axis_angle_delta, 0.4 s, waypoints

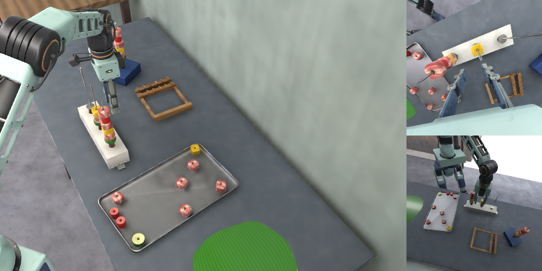R 627 24 168, -1 0 -100, 71 70 0, 45. Base. Camera -187 -550 1042, 65 22 -73, 33 -95 1

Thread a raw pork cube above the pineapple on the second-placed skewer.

position: -5.9 -13.8 -4.5; rotation: -0.01 0.01 -1.00 28.3
base: 0.0 0.0 0.0
